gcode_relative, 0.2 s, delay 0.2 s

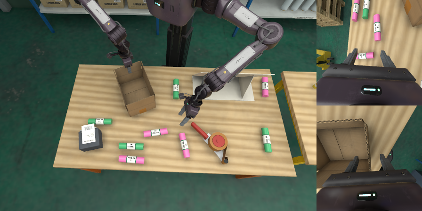R 391 -119 170, 0 0 -100, -60 -80 0, 65. L 534 344 191, 54 -19 -82, -78 -47 -40, 70. Base. Camera 898 418 1153, -35 -21 -91, -51 86 -1

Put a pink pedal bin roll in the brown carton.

T1 G91 G1 X1.1 Y4.2 Z42.7 A10.6 B-4.9 C-0.5 S69.5
T2 G91 G1 X20.1 Y17.2 Z35.3 A-7.5 B7.0 C16.7 S70.0
